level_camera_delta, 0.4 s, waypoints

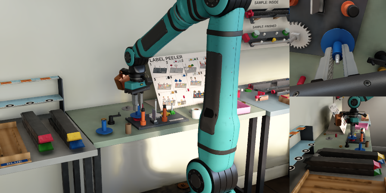R -34 505 1537, 1 100 0, -67 0 -74, 16. Camera 568, 0 28 96, 100 1 0

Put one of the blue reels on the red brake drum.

R500503501501496500484
